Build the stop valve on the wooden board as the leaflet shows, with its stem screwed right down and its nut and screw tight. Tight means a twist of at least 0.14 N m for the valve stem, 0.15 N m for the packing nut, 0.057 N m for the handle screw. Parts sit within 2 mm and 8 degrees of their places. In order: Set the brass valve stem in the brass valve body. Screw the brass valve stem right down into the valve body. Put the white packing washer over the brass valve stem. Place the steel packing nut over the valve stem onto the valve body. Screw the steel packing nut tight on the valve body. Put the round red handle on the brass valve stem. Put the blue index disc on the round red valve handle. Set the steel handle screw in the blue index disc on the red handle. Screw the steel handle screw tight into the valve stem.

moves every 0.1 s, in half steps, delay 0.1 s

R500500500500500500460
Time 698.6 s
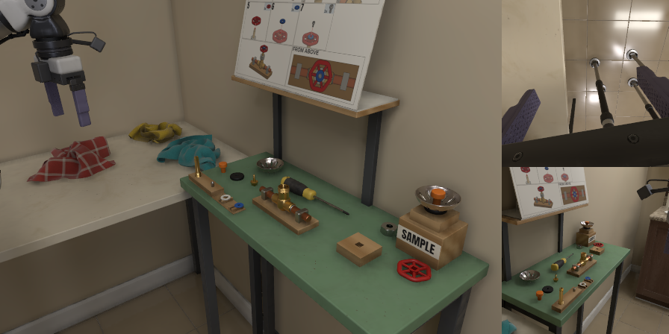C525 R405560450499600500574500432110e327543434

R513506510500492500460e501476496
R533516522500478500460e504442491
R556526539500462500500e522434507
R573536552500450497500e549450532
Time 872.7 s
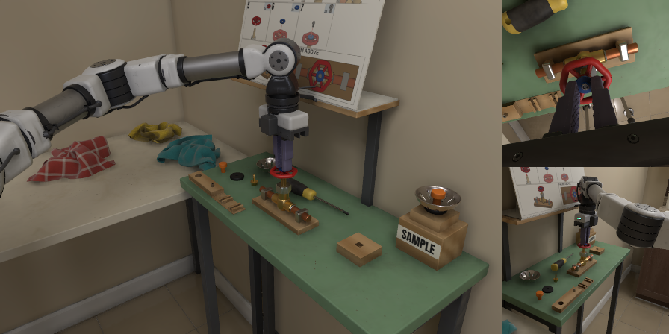C525 R516590444500600500561500421015e427544458

R500500500500386500500
R500500500500386500500
R500500500498386499500
R500500500498384499500
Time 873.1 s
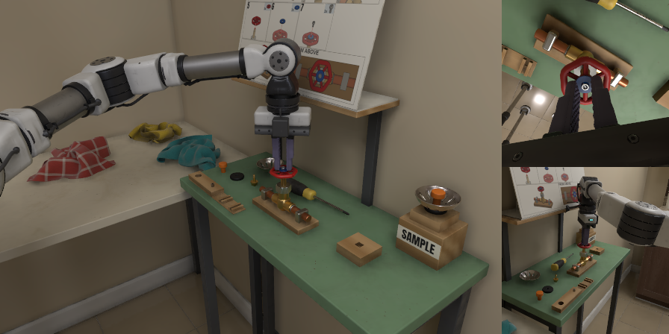C525 R516591444500600500599500488015e427543458

R498500499499384502500
R500500500499386502500
R500500500500390500500
R500500500500406500500
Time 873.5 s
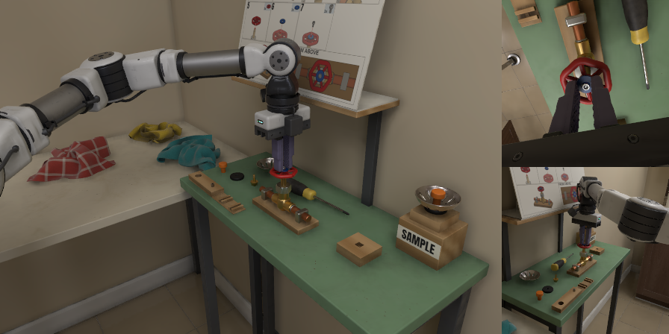C525 R516591444500600500577500563015e427540457

R500500500500428500500
R500500500500460500500
hold
R500500500500498500500
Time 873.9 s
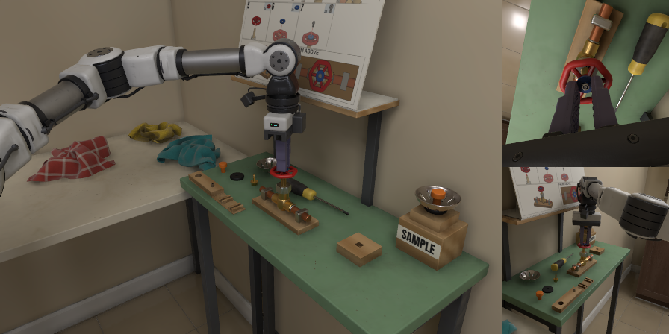C525 R516591444500600500536500593015e427538457

hold
hold
R500500500500500500485
hold
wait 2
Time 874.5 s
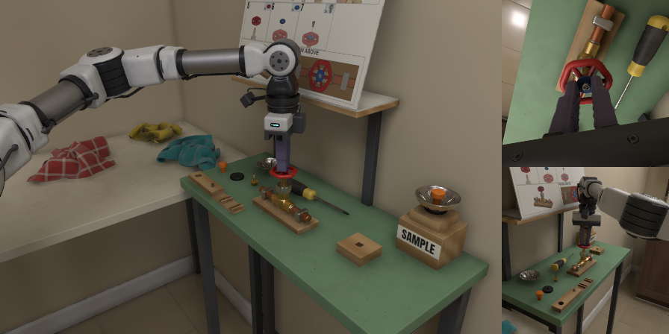C525 R516591444500600500535500594012e427538457

hold
hold
R500500500500514500500
R500500500500536500500
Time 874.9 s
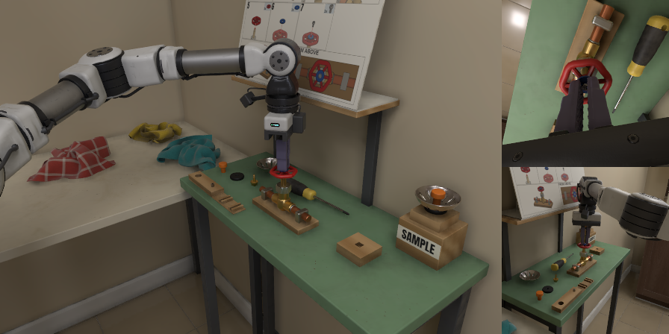C525 R516591444500600500535500594007e427538457

R500500500500564500500
R500500500500592500500
R500500500500608500500
R500500500500614500500
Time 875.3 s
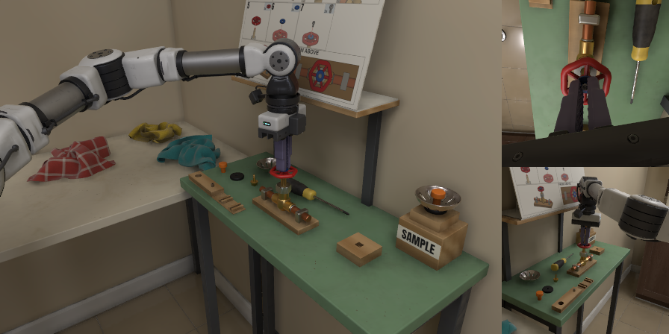C525 R516591444500600500569500572007e427540457

R500500500500614500500
R500500500500614500500
R500500500501614498500
R500500500501614498500
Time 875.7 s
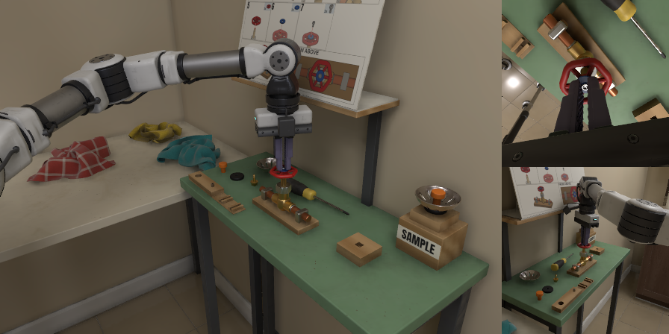C525 R516591444500600500600500501007e427542457

R500500500500614500500
R500500500500614500500
R500500500500614500500
R500500500501614498500e502514501
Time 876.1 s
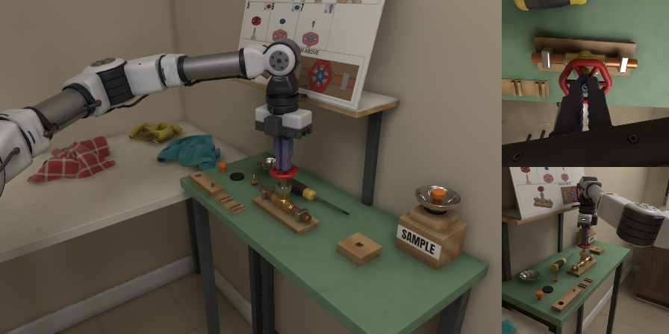C525 R516591444500600500571500429007e427544458

R500500500501604498500
R500500500501584498500
R500500500500556500500
R500500500500528500500
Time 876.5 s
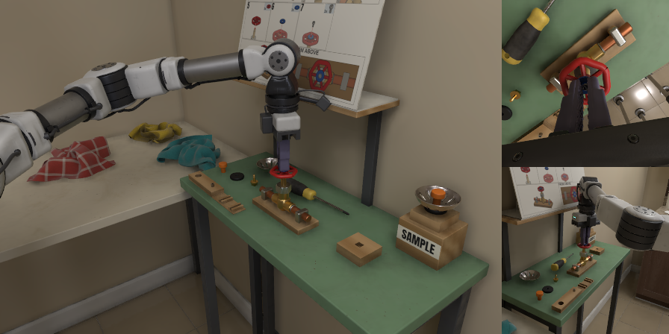C525 R516591444500600500507500400007e427546458

hold
hold
R500500500500498500514
R500500500500498500508
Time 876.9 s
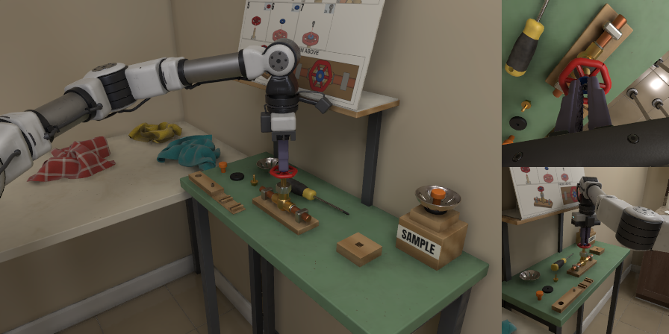C525 R516591444500600500495500400007e427546458

R500500500500500500500
hold
R500500500
hold
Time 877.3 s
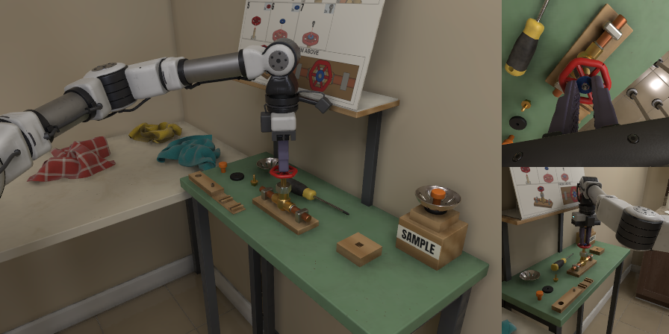C525 R516591444500600500495500400015e427546458

R500500500500496500500
R500500500500476500500
R500500500500450500500
R500500500500420500500
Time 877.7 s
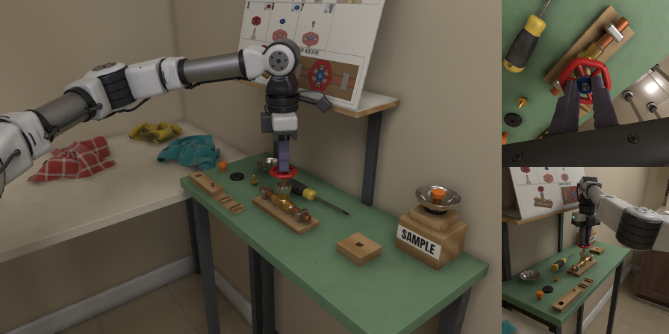C525 R516591444500600500506500400015e427546458

R500500500499398502500
R500500500499388502500
R500500500499386502500
R500500500500386500500e497498500
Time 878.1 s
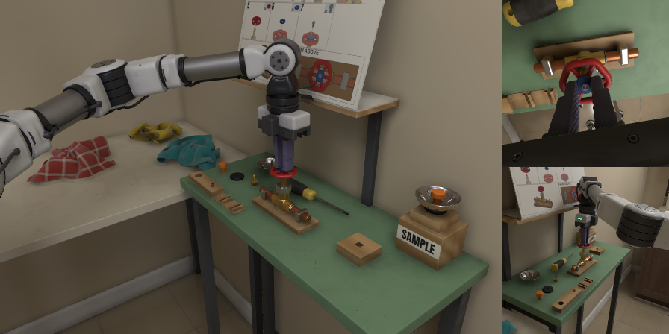C525 R516591444500600500569500427015e427544458

R500500500500386500500
R500500500500386500500
R500500500500386500500
R500498500498386499500
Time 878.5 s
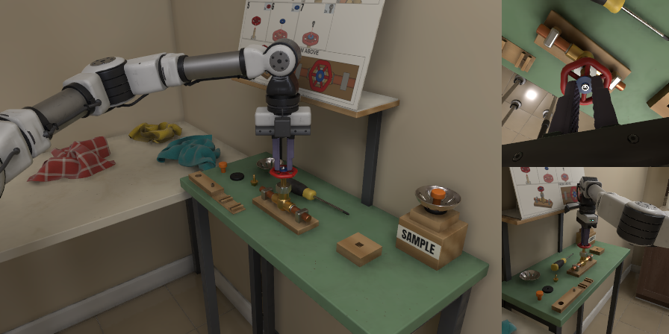C525 R516591444500600500600500498015e427543457

R498500499498386499500
R499500502499386502500
R500500500499388502500
R500500500500406500500
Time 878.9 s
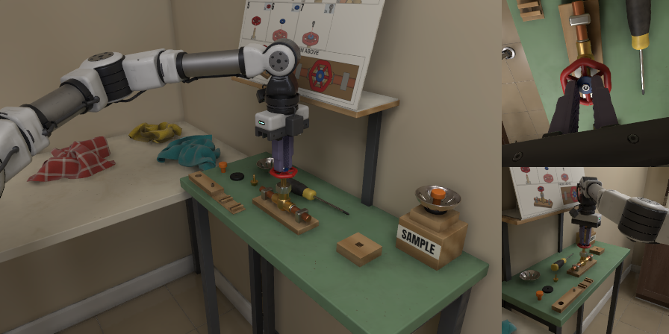C525 R516591444500600500571500570015e427541457

R500500500500428500500
R500500500500460500500
hold
R500500500500498500500
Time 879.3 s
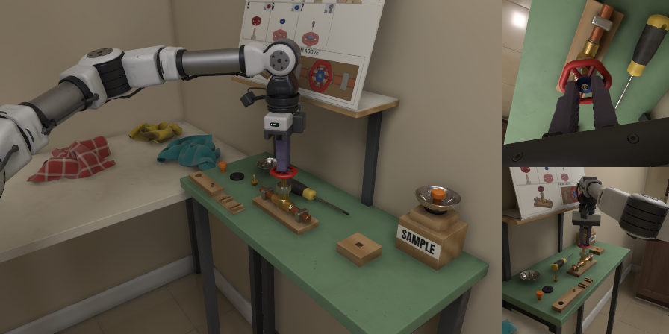C525 R516591444500600500535500594015e427539457

hold
hold
R500500500500500500485
hold
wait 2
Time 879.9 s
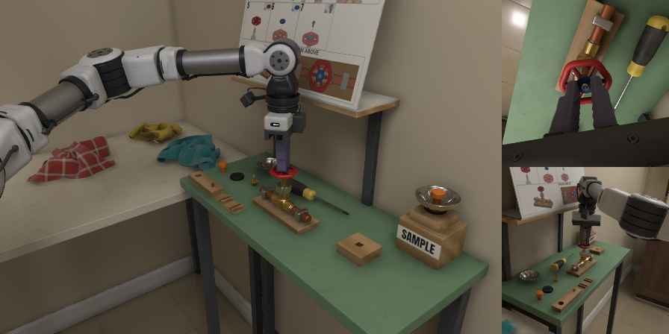C525 R516590444500600500535500594008e427539457

hold
hold
R500500500500514500500
R500500500500536500500
R500500500500566500500
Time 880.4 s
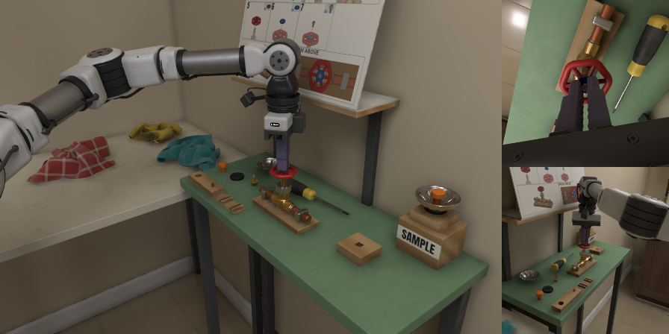C525 R516590444500600500537500593007e427539457

R500500500501592498500
R500500500501608498500
R500500500500612500500
R500500500500614500500
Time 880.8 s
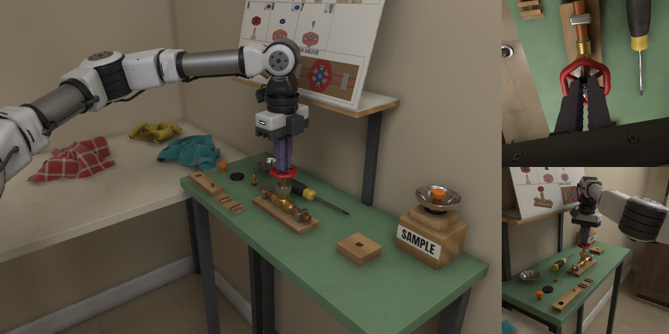C525 R516591444500600500582500557007e427541457

R500500500500614500500
R500500500500614500500
R500500500501614498500
R500500500501614498500
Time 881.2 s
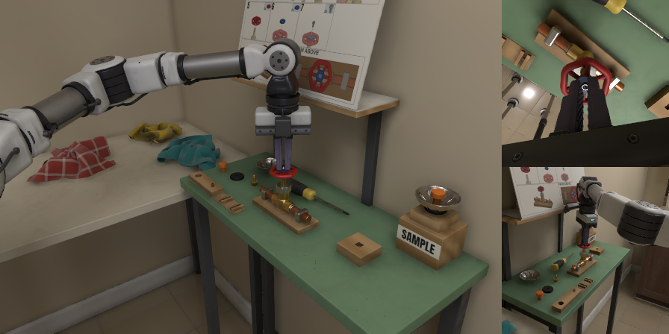C525 R516591444500600500598500481007e427543457

R500500500501614498500
R500500500500614500500
R500500500500616500500
R500500500500604500500
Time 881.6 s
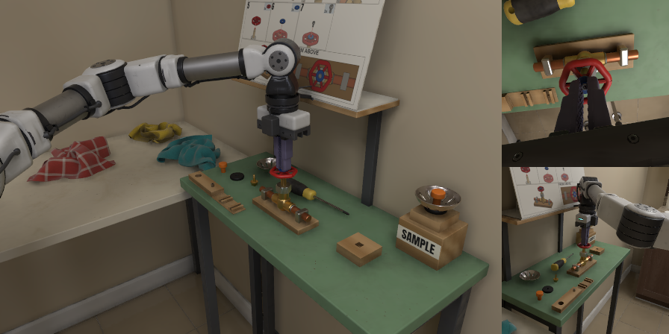C525 R516591444500600500555500417007e427545458

R500500500501584498500
R500500500501556498500
R500500500500528500500
hold
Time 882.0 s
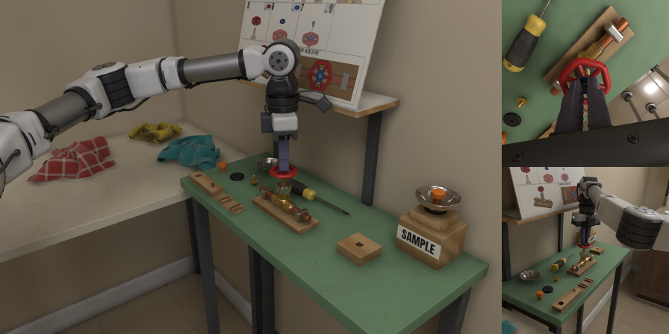C525 R516591444500600500498500400007e427546458

hold
R500500500500498500514
R500500500500498500508
R500500500500500500500
